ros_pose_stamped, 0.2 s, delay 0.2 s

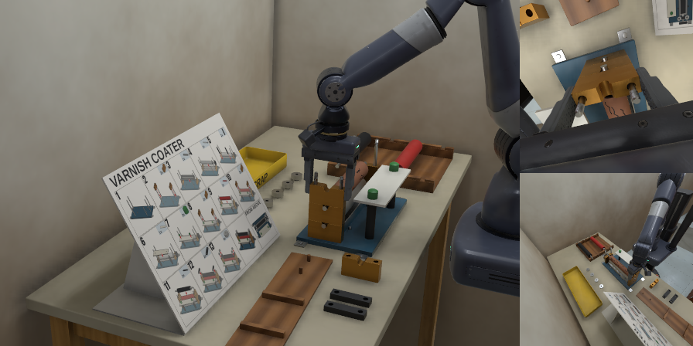R 433 148 122, 0 0 -100, 100 -1 0, 76. Base. Camera 14 1480 705, 37 -85 -37, -92 -40 2
pose: {position: {x: 0.4332, y: 0.1475, z: 0.1217}, orientation: {x: -0.710, y: -0.704, z: -0.002, w: 0.001}}
gripper: {position: 0.0756}
base: {forward: 0.0000, left: 0.0000, turn_left: 0.000}

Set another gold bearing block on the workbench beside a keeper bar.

pose: {position: {x: 0.4335, y: 0.1477, z: 0.1600}, orientation: {x: -0.710, y: -0.704, z: -0.003, w: 0.001}}
gripper: {position: 0.0658}
base: {forward: -0.0001, left: 0.0002, turn_left: 0.000}
